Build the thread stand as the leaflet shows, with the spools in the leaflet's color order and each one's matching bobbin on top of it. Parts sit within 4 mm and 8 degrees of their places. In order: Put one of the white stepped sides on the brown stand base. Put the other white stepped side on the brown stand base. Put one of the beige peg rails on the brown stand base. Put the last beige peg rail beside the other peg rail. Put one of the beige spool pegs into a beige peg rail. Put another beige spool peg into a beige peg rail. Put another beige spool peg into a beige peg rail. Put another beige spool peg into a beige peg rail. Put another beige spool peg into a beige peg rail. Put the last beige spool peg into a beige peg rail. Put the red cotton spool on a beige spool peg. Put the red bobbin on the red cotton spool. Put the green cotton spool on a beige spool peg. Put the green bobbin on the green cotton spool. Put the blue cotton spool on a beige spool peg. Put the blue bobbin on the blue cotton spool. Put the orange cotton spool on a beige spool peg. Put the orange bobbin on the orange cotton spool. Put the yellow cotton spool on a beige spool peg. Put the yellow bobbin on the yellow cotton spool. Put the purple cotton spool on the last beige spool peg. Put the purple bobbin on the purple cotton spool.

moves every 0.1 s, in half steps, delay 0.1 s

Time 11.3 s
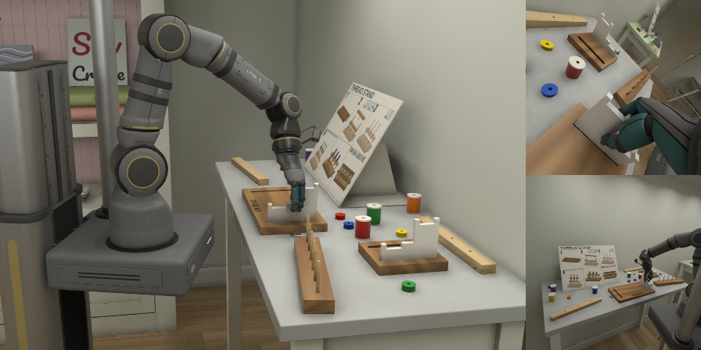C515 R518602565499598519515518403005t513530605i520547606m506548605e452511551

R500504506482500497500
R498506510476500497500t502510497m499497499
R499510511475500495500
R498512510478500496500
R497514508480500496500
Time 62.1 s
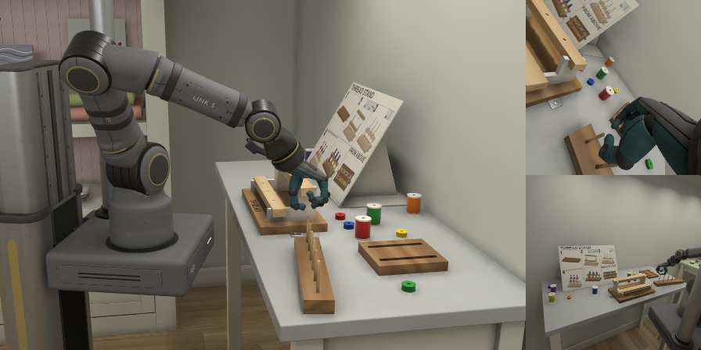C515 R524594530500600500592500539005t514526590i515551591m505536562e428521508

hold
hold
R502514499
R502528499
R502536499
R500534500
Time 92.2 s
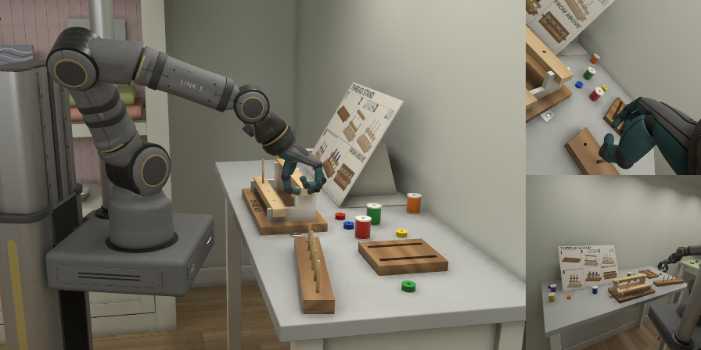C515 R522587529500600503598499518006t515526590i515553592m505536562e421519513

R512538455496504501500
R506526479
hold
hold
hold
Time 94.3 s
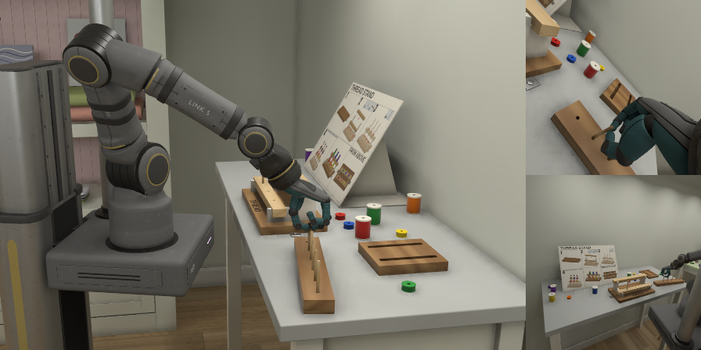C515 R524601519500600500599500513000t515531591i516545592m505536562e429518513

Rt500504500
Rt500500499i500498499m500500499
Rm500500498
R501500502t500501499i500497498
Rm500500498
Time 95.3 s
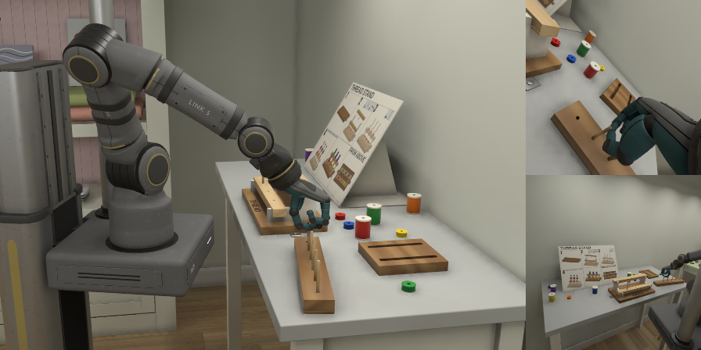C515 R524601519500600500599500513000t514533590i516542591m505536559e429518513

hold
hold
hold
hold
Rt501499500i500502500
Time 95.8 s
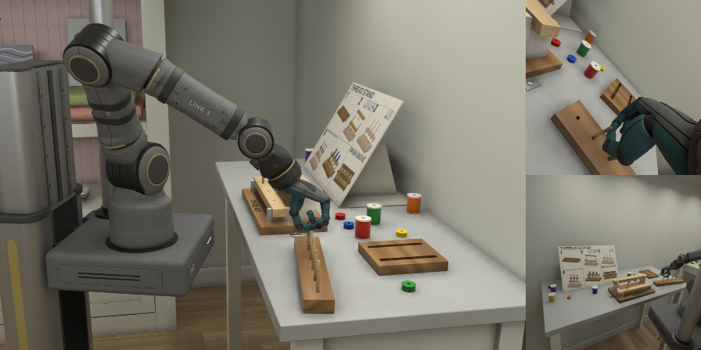C515 R524601519500600500599500513000t514533590i516542591m505536559e429518513

Rt500496500i499507500m500500502
Rt500493501i498510501
Ri498509501
Rt500496500i499505500m500500502
Ri500502500
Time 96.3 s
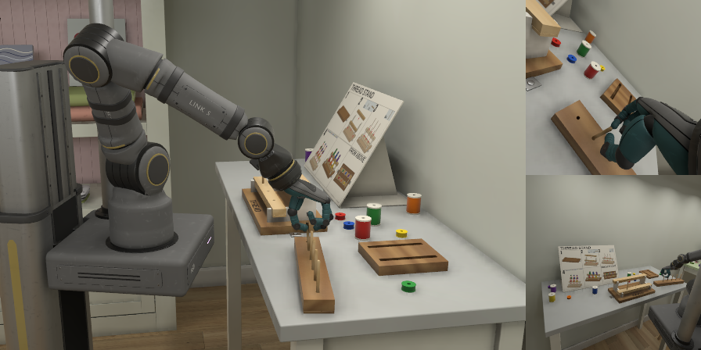C515 R524601519500600500599500513004t514527591i515551592m505536561e429518513

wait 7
R495500504
R491500505t500504500i500497500
R491500505t500506500i500495500
hold
Ri501495500
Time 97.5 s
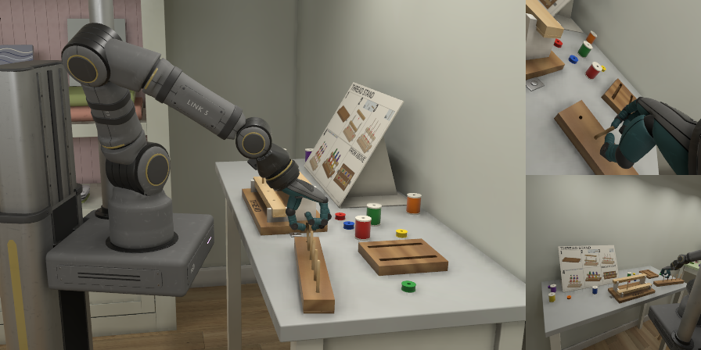C515 R523601520500600500599500513002t514529591i515550592m506536563e428518514

Rt501502500i501495500
Rt501503500i501495500
Rt500499499i500499499
Rt500500499i500499498m500500498
hold
Rt500502499i500498499m500500498
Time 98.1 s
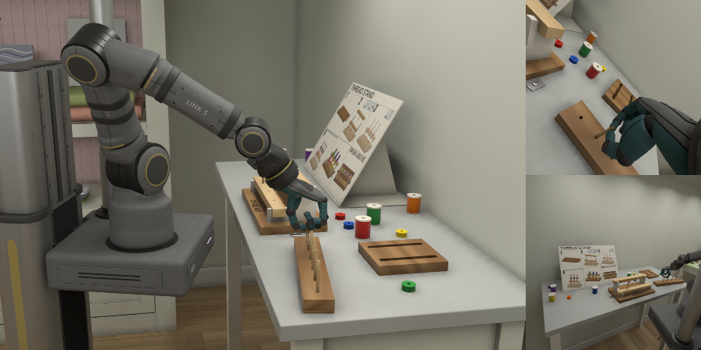C515 R523601520500600500599500513000t514532591i516546592m506536563e428518514

Rm500500498
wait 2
Rt500501500i500499500
Rt501500500i500500499m500500501
Rt500499500i500501500
Rt500498500i500502500
Rt500497500i500503500
Rt500496500i500503500
Ri499505500
Rm500500501
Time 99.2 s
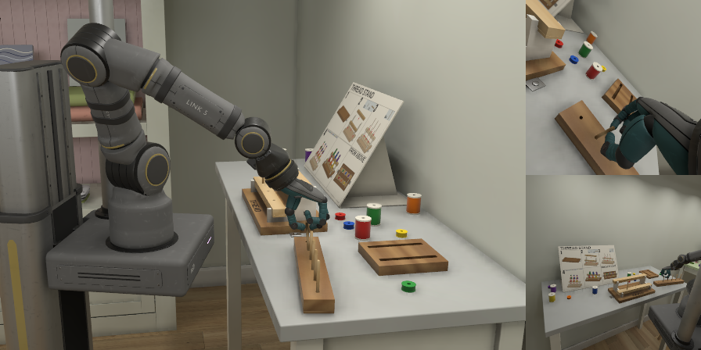C515 R523601520500600500599500513002t514528590i516549592m506536560e428518514

hold
Rm500500502
Rt500499500
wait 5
R504500505
R507500508t500503500i500497500
Rt501505500i501495500
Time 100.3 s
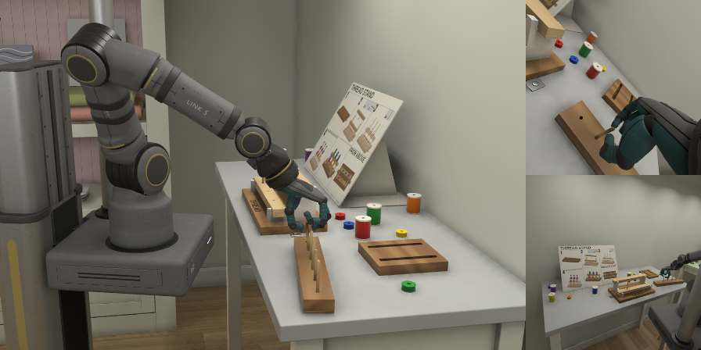C515 R523601520500600500599500513006t514526590i515553592m506536562e428518514

Ri501495500
Rt500503500i500495500
Rt500502500i501495500
Rt500502500i501495499
Rt500499500i500499499
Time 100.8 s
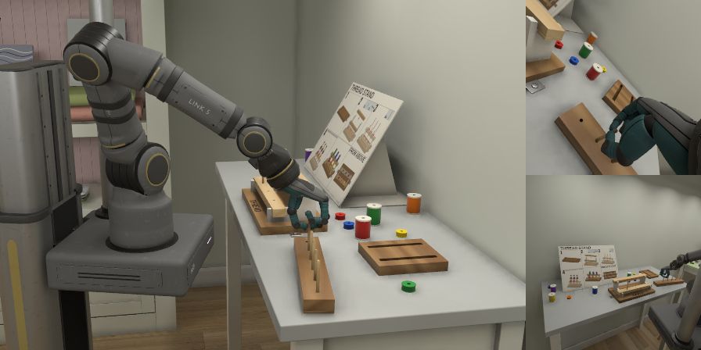C515 R523601521500600500599500513000t515531591i516546592m506536562e428517514

Rt500499499m500500498
Rt500500499
Rt500502499i500498499m500500498
Rm500500498
Rt500502501i500499501m499500502
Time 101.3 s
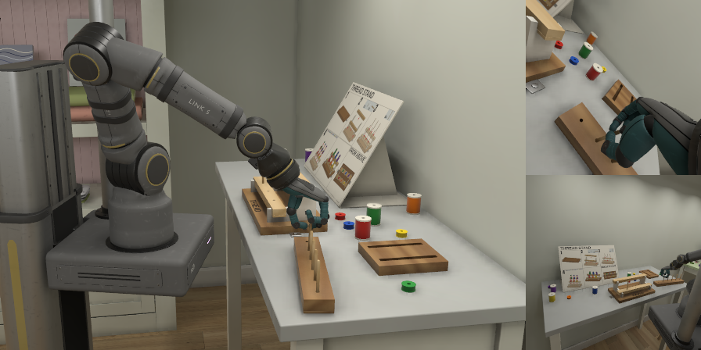C515 R523601521500600500599500513000t515531590i516545591m506536560e428517514

Rt500504501i500498501
Ri500498500
Ri500499500
Rt500501499i500501499
Rt500497499i500504499
Rt500493500i499507500
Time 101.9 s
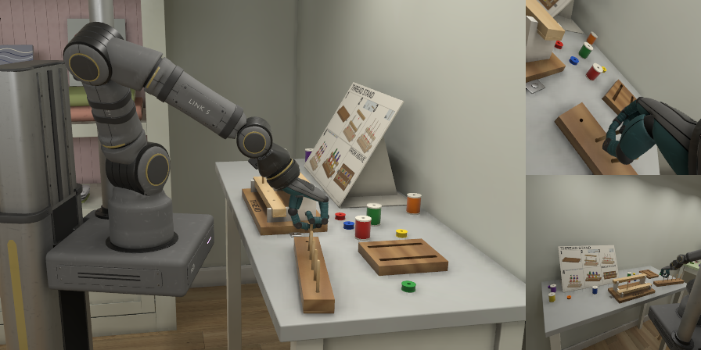C515 R523601521500600500599500513000t515534591i516545592m505536562e428517514

Rt500493500i499507500
hold
Rt500497500
hold
hold
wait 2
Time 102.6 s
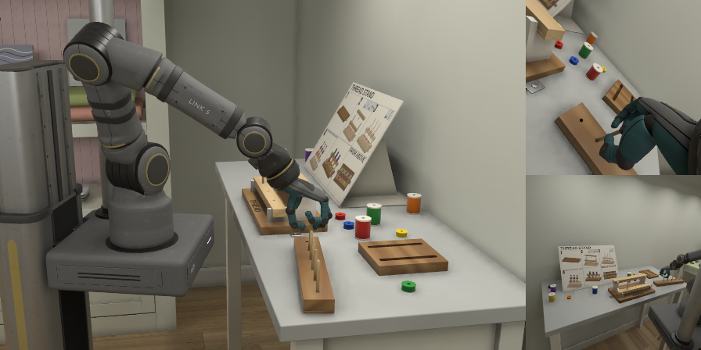C515 R523601521500600500599500513006t514526591i515552592m505536563e428517514

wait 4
R505498496
R508498491
R511498488
R511500488
hold
hold
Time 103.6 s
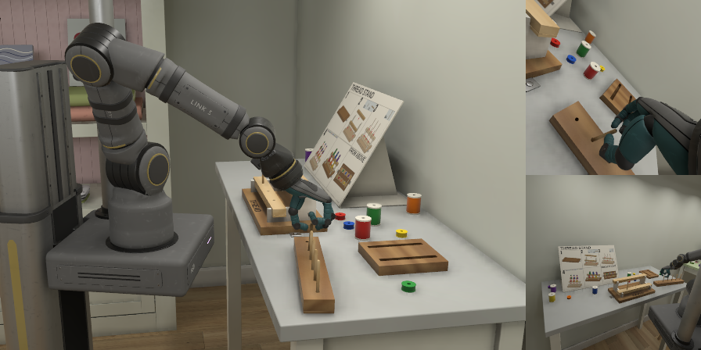C515 R524601519500600500599500513006t514526591i515552592m505536563e429518513

hold
Rt500504500i500497500
Rt500506500i500495500
hold
Rt500504500i501495500
Rt500498500i501495500
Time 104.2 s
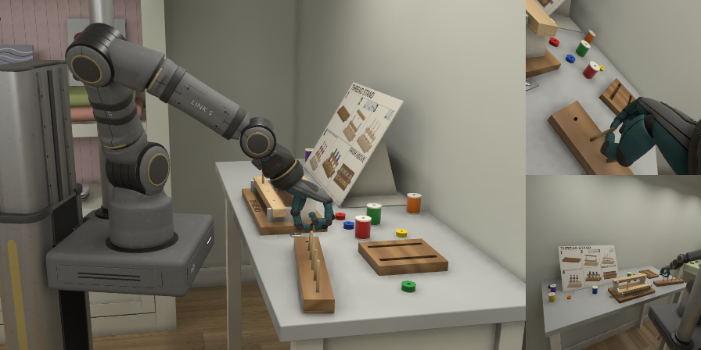C515 R525601519500600500599500513000t514531591i515549592m505536562e430518513

Ri501495500
Rt500500499i500499499m500500499
Rm500500498
Rt501504499i500499499
Rm500500498
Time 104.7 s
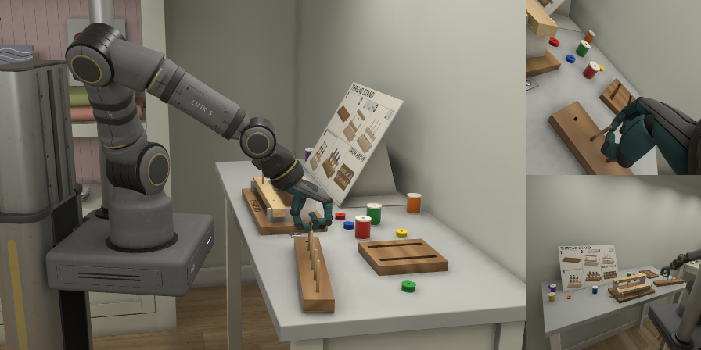C515 R525601519500600500599500513000t514530590i516545591m505536562e430518513

Rt500502500i500499500
Rt500501500
hold
Ri500499500m500500499
hold
Ri500501500
Rt500497500i500504500m500500501
Rt500494500i499508500m500500502
Rt500494500i499508500
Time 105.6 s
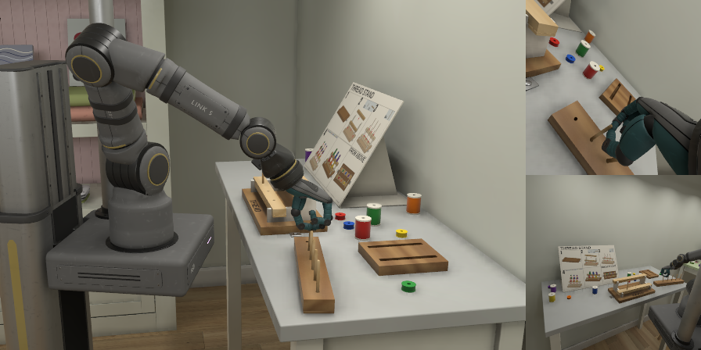C515 R525601519500600500599500513000t515533590i516544591m505536559e430518513

Rm500500502
Rm500500502
hold
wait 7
R501500504
R501500507
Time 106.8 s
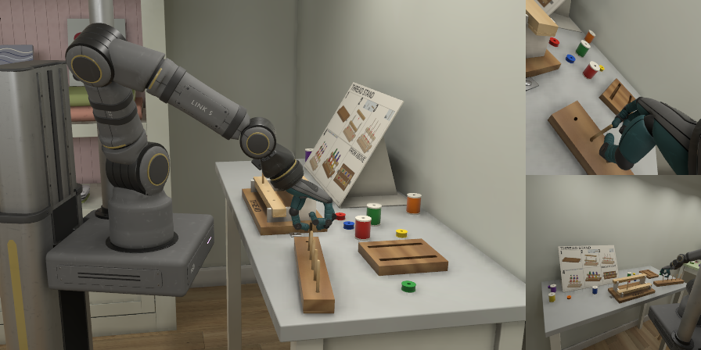C515 R525601519500600500599500513005t515527590i515552591m505536562e430518513

R501500510
R501500510
hold
hold
hold
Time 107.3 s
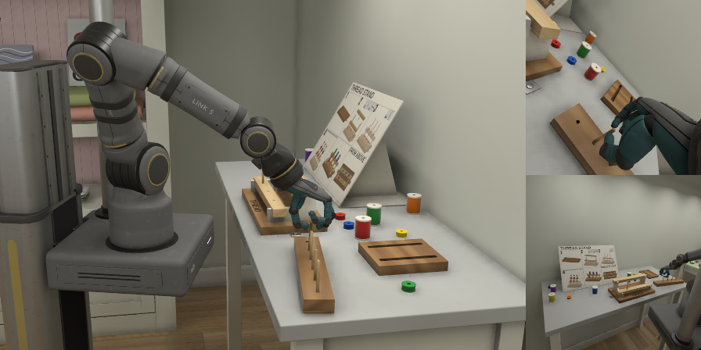C515 R525601521500600500599500513005t515527590i515552591m505536562e430517514

R500500500t500503500i500498500
Rt500505500i500495500
hold
Ri501495500
Rt500498500i501495500
Ri501495500
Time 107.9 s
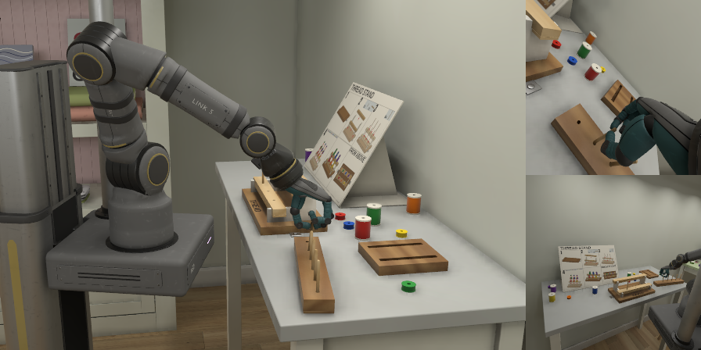C515 R525601521500600500599500513000t515531590i515548592m505536562e430517514

Rt500499500i500500499
Rt500502499i500501499m500500499
Rt500503499i500500499m500500498
hold
Ri500498500m500500498
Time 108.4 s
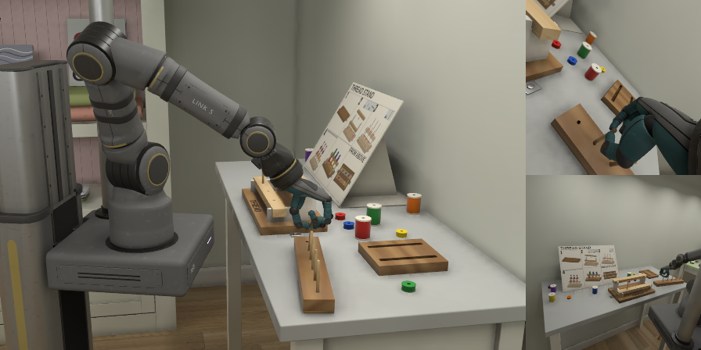C515 R525601521500600500599500513000t515530590i516546591m505536562e430517514

Rt500501500
hold
Rm500500499
hold
Rt500501500
Rt500500499i500501500m500500501
Rt500499500
Rt500498500i500502500
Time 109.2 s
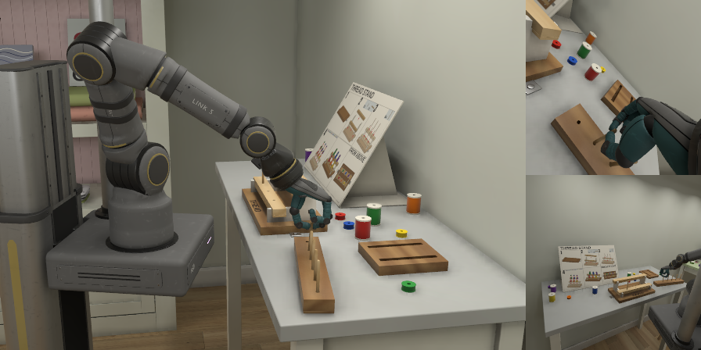C515 R525601521500600500599500513000t515530590i516545592m505536559e430517514

Rt500497500i500503500
Rt500496500i500503500
Rt500497500i499505500m500500501
Rt500499501
Ri499503500m500500502
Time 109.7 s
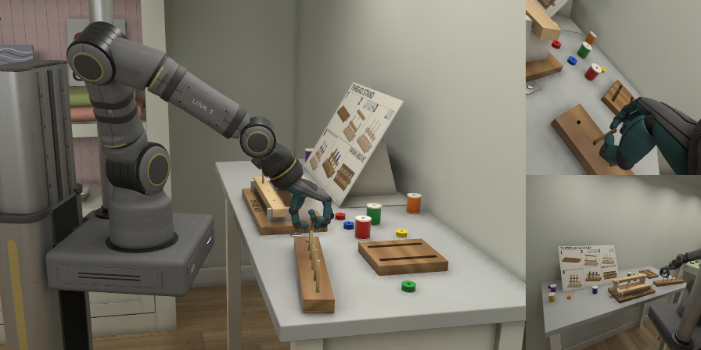C515 R525601521500600500599500513004t514526590i516550592m505536560e430517514

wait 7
R502500499
R503500497t500504500i500497500
Rt500506500i500495500
hold
Ri500495500
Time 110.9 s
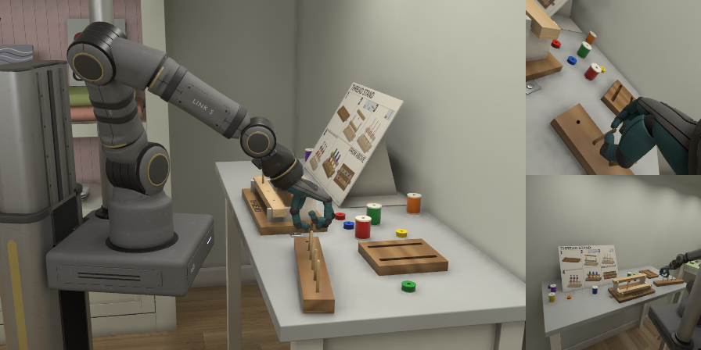C515 R525601520500600500599500513002t514529591i515550592m505536562e430517514

Rt500497500i500495500
Ri501495500
Rt500501499i500499499
Rm500500499
Rt501505499i500500499m500500498
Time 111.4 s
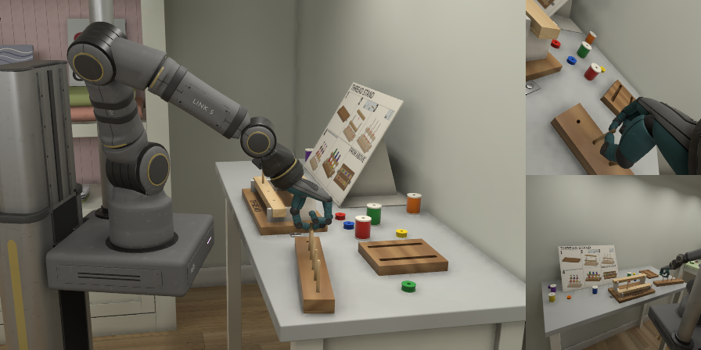C515 R525601520500600500599500513000t514528591i516545592m505536562e430517514

hold
Rm500500498
Rt500501499
hold
hold
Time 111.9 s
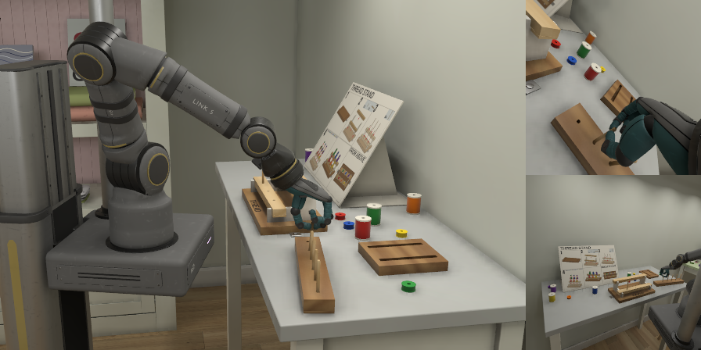C515 R525601520500600500599500513000t515531591i516546592m505536560e430517514

R500482500
R500464500
R498442510
R494432524500502500500e463504506
R483434563502504499500
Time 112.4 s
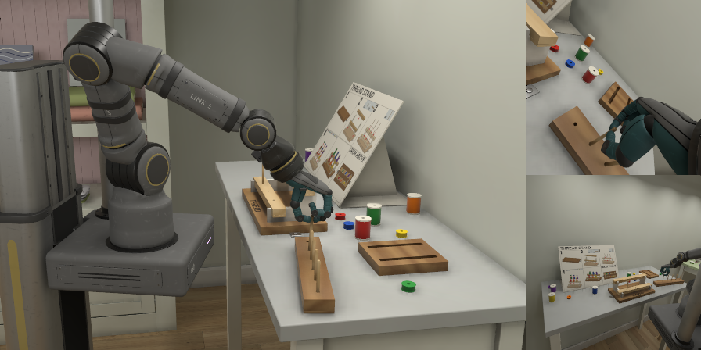C515 R525597521500600500599500513000t515531590i516546592m505536559e428517514

R473442600503508497500
R464458632504512499500
R460472646504514499500
R457482651504514499500
R457486651506512498500e480494538
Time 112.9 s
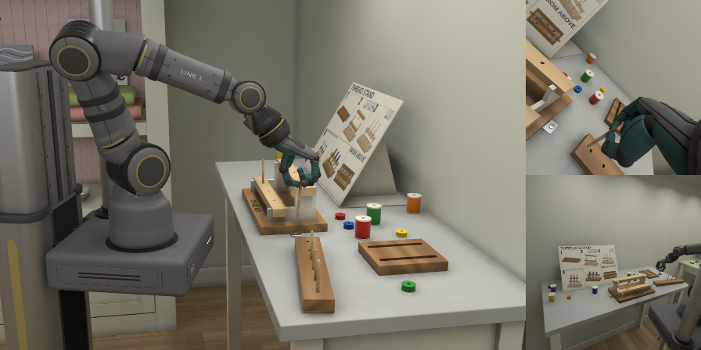C515 R519584541502600501600498507000t514531590i516546592m505536559e419516523

R455486653506512498500e492492533
R458486653506512498500e505490533
R458488653506512498500e517486538
R460494649506512498500e528484542
R464508632506510498500
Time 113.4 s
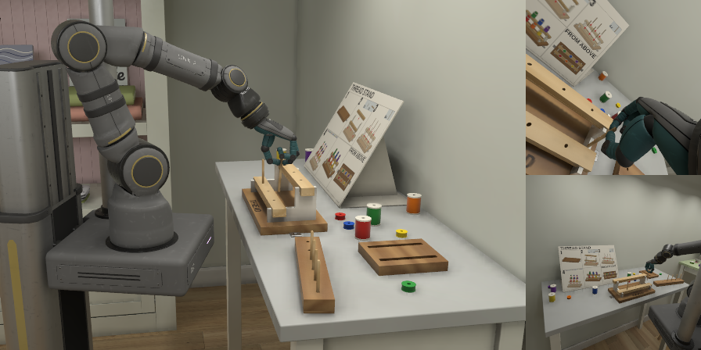C515 R510581573504600503600496497000t514531590i516546592m505536559e417514531

R470524608504508499500
R479536571
R489536536503502500500
R496526511
hold
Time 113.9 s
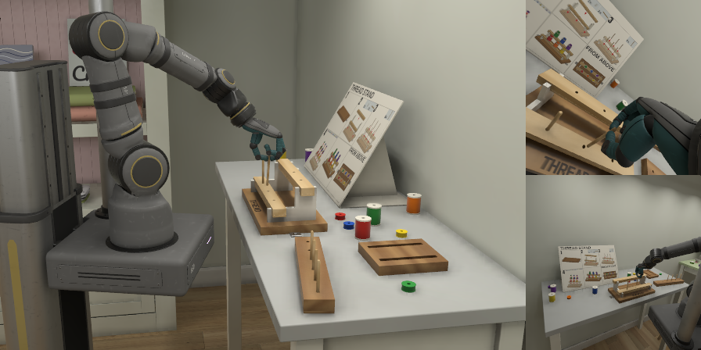C515 R504586594506600504599494492000t514531590i516546592m505536559e424511539

hold
hold
R502500499
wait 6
R502498496
hold
hold
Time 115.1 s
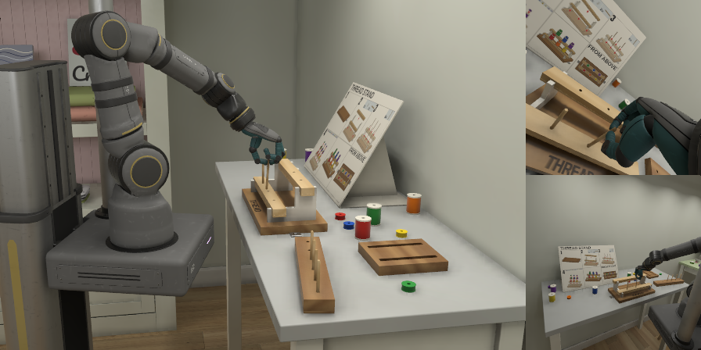C515 R504587594506600505599494492000t514531590i516546592m505536559e424511540

hold
R502498499499500493500
R500498497498500486500
R500498497498500486500
R500502497498502491500
R502504499
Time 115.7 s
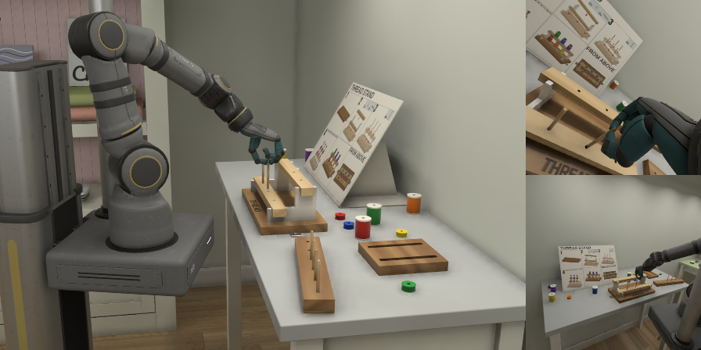C515 R504587594512599504599489492000t514531590i516546592m505536559e423511540

R502508499
R502508499
R502508499
hold
hold
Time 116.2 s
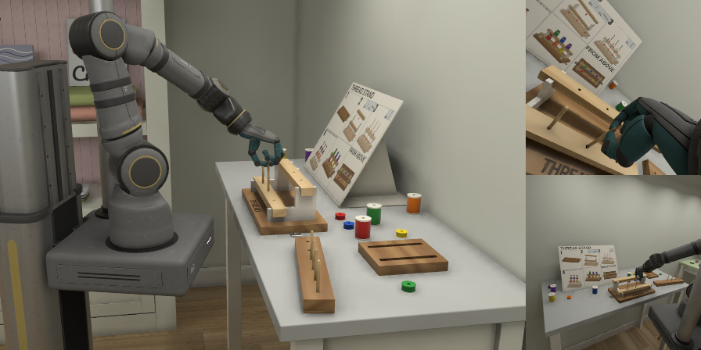C515 R504588594513599503599487491000t514531590i516546592m505536559e423511541

hold
R500504497
R502508499
R502512499
R502514499
R502514499
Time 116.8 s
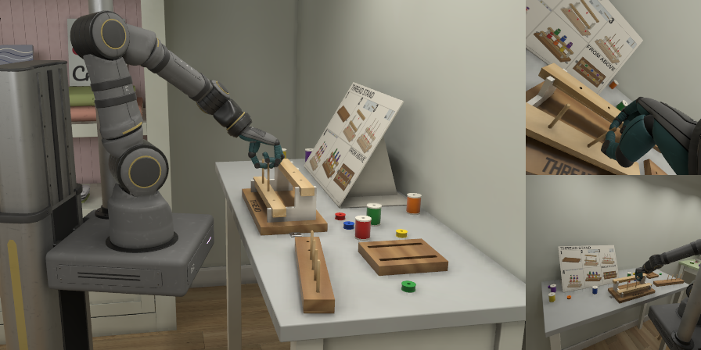C515 R504590594513599503599487491000t514531590i516546592m505536559e424511541

R502512499t500501500
R502508499i500499500
Rt500499500i500501500
Rt500498500i500502500
Rt500497500i500502500
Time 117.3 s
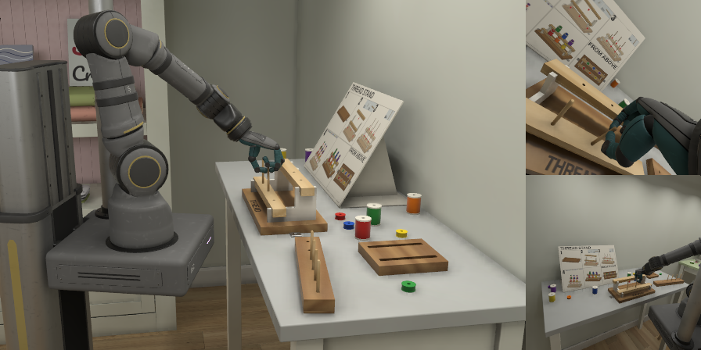C515 R504592594513599503599487491000t514531590i516546592m505536559e425511542

Rt500497500i499503500
Rt500496500i499506500m500500501
Rt500498500m500500502
hold
Ri500501500m500500502
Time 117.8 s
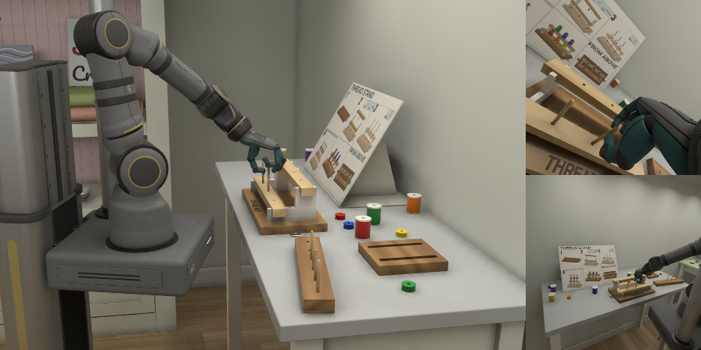C515 R504592594513599503599487491006t514526590i515553592m505536561e425511542

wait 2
R502484499
R503466495i500499500
R506448479501504502500
R510440457500510503500
R518452420501522504500
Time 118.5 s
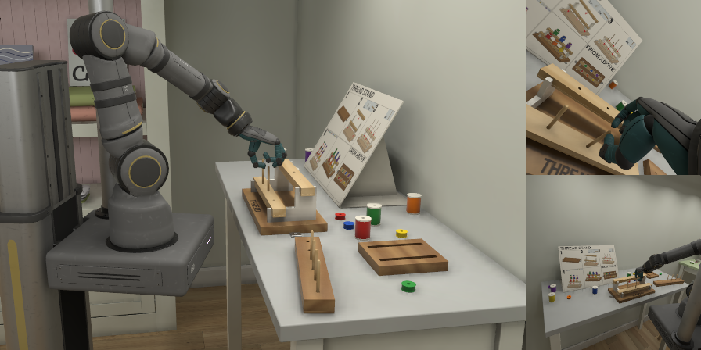C515 R504588593513599503599487491006t514526590i515553592m505536562e423511540

R526470387500532506500
R532490363500538506500
R533502352498540507500
R533510349498542507500e490502501
R533512349498542507500
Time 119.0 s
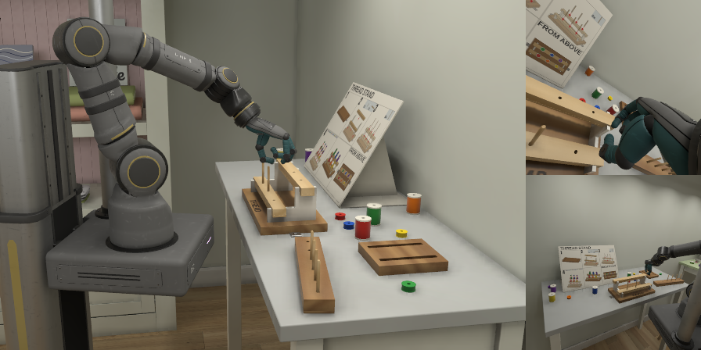C515 R509582571510600501595491470006t514526590i515553592m505536562e415514536

R535512348498542507500
R533512349500542506500
R535512348500542506500
R533514349500542506500
R535516351500540506500
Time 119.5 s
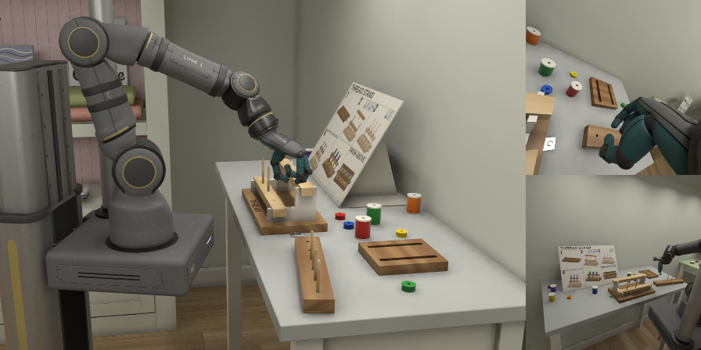C515 R516584540505600500582496443006t514526590i515553592m505536562e418513539

R533520358500538506500
R529530374500534503500
R523540398500528503500
R516542433498518501500
R510538462498510501500
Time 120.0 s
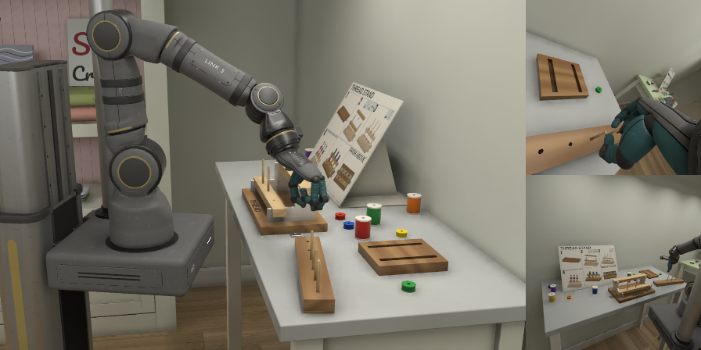C515 R522589512501600500565500424006t514526590i515553592m505536562e432510542

R505526485
hold
hold
hold
R500500500
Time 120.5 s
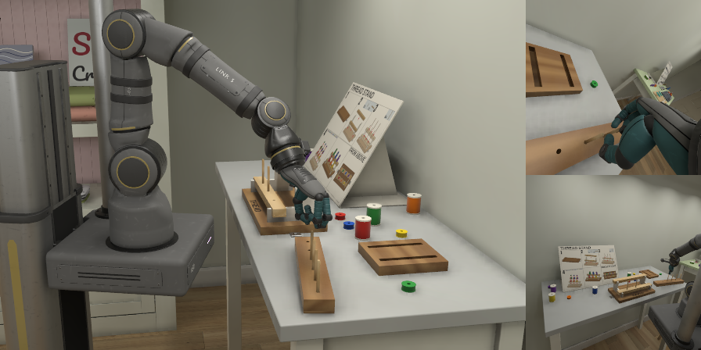C515 R523594507500600500561500421006t514526590i515553592m505536562e438509542

hold
R500508500
R501522502
R503532503
R501534502503500500500
R501526502
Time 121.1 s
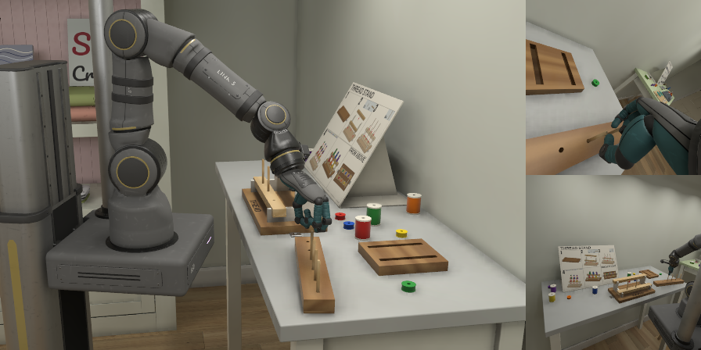C515 R523597508500600500561500421006t514526590i515553592m505536562e440509542

R500516500
hold
hold
Rt500504500i500495500
hold
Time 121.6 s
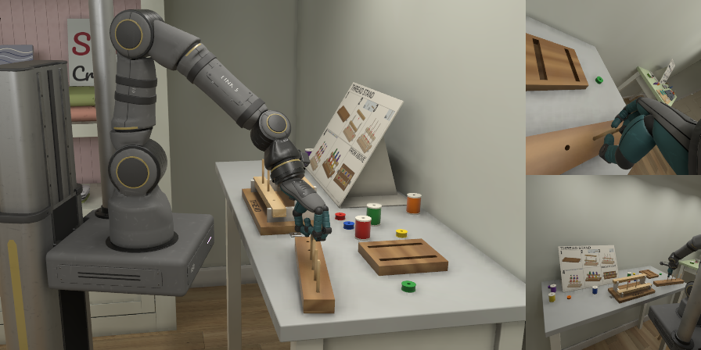C515 R523601508500600501561501421006t514526590i515553592m505536562e442510542

Rt500504500i501494500
Rt500503500i501494500
Ri501494499
Rt500498500i500499499
Rt500500499i500499499m500500499
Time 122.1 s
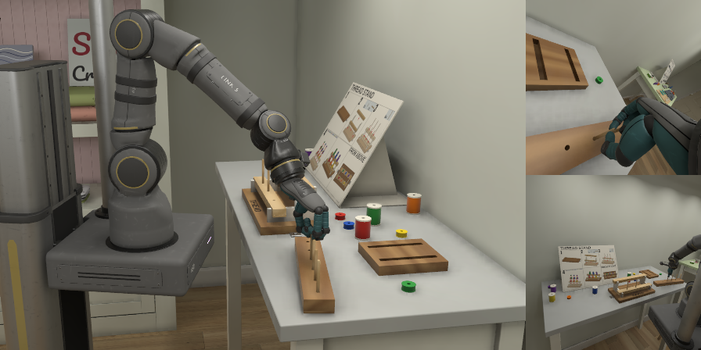C515 R523601508500600501561500421000t514530591i516545593m505536562e442510542

Rt501501499m500500498
Rt500503499i500498499
Rm500500498
Rt500502499
hold
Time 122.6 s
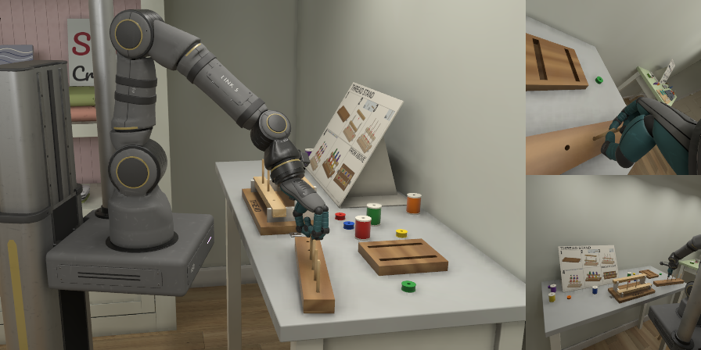C515 R523601508500600501561500421000t514530590i516545592m505536560e442510542

hold
R502484499
R502466499
R498446504
R496436517499498498500
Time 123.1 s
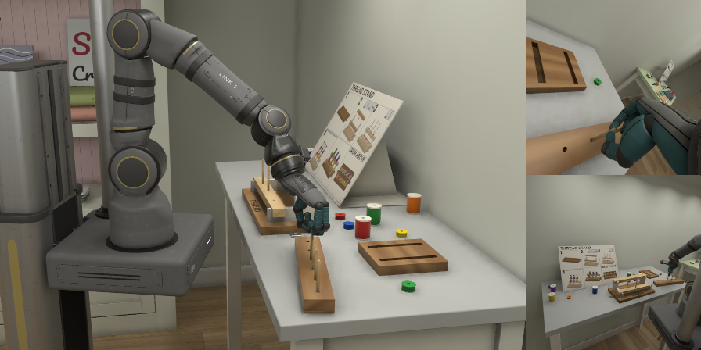C515 R523597508500600501561500421000t514530590i516545592m505536559e441509542

R489434552499492498500
R480440589499488498500
R472454620499484498500e427510492
R468466637499484498500
R467476642499482498500
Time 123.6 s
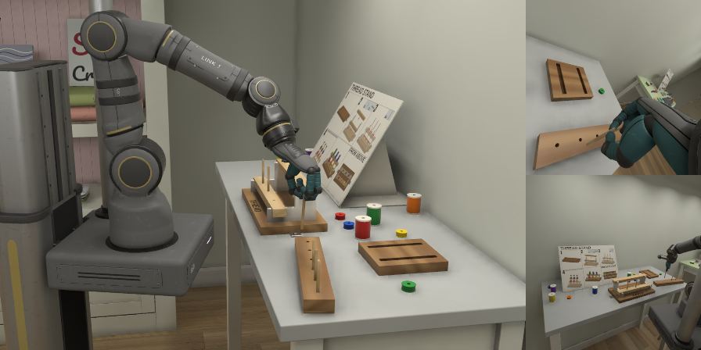C515 R520585523502600499567498426000t514530590i516545592m505536559e428510542

R466480644499482498500
R464482645499480498500
R464484645499482498500
R466486644500482497500
R467492639500482497500
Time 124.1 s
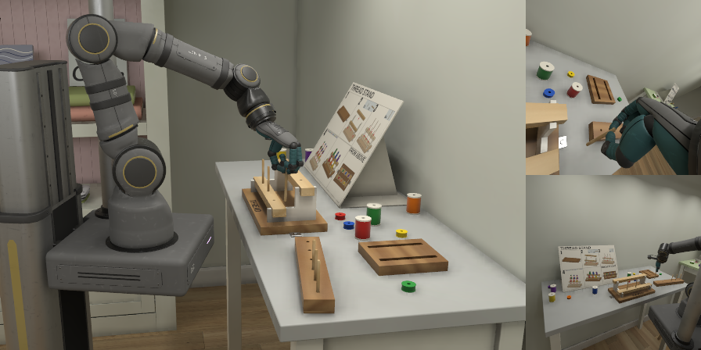C515 R512581554504600498576495435000t514530590i516545592m505536559e420512540

R470510621502484499500
R478526596500486500500
R487536561
R493536532
R498524510
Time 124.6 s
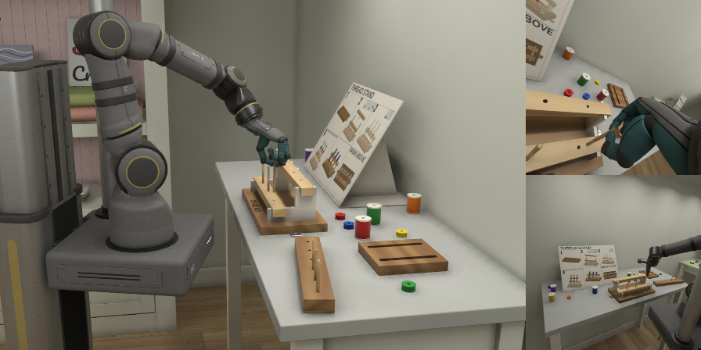C515 R507584575506600497582494443000t514530590i516545592m505536559e424511542

hold
R502504499
hold
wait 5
R500502497500500497500
R500504497498500494500
